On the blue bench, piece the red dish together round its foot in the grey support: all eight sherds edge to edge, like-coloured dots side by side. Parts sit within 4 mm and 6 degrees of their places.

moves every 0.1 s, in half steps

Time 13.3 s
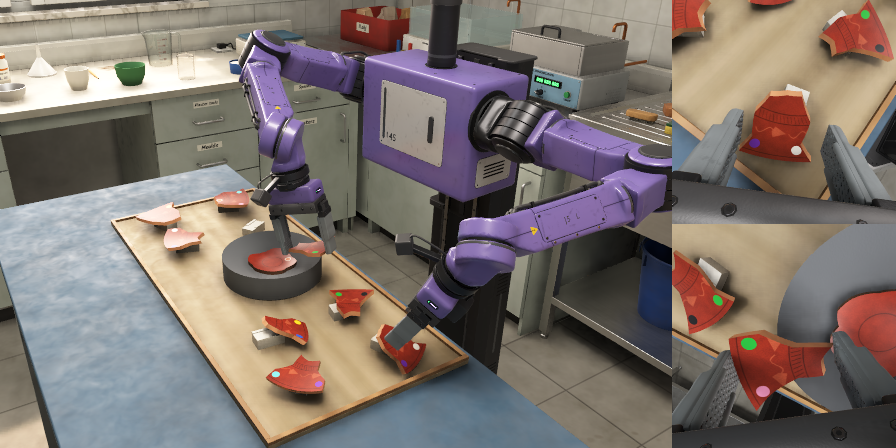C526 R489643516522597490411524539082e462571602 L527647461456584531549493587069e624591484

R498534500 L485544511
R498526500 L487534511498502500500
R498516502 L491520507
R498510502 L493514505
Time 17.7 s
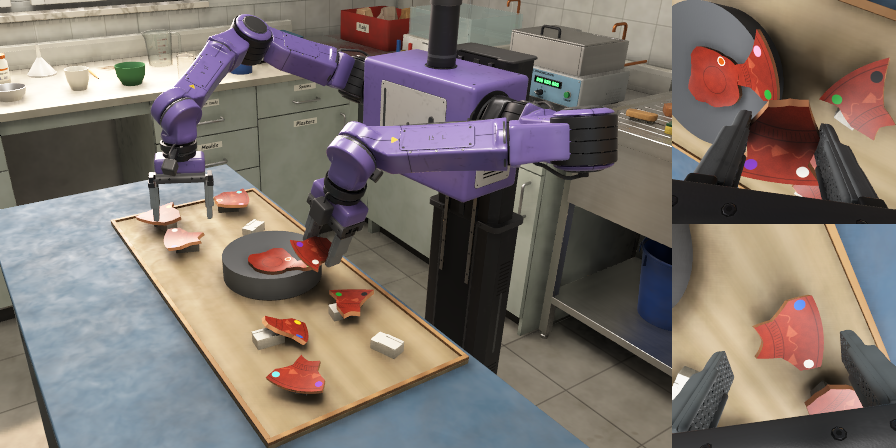C526 R424641549496600499402496480094e451567628 L494634503474594524557535426056e592573478

L461500553481562510500
L461500553481564510500
L461500553481564510500e437498508
L461500553483564508500e439502508
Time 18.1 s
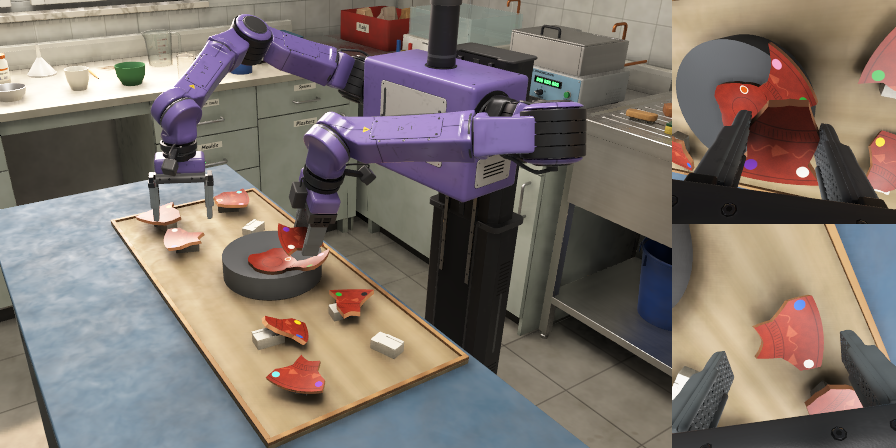C526 R424641549496600499402496480094e451567628 L486634512478595522520527406056e581572479

L461500553485564509500e439504510
L461500553485564509500e438504514
L461500553485564509500e440504516
L461498553485564509500e438504520
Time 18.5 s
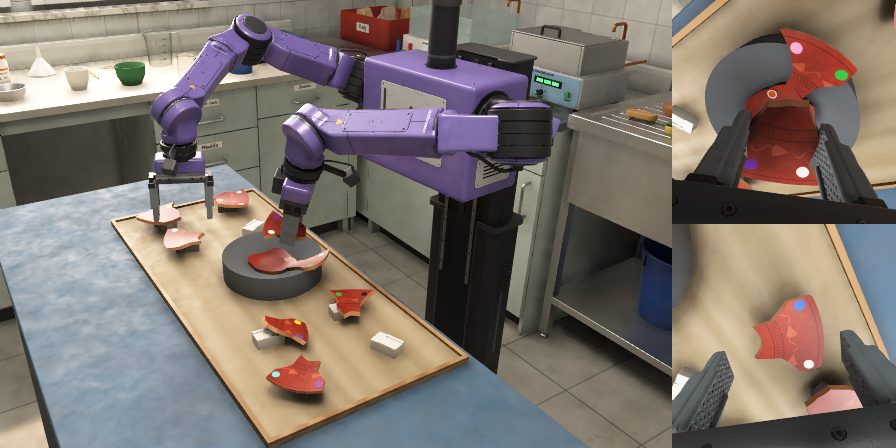C526 R424641549496600499402496480094e451567628 L479634522482596521480518404056e569572482

L461498553487564509500e438506522
L461500553487564509500e437510524
L461500553487566507500e439514526
L461500553487566507500e439512530
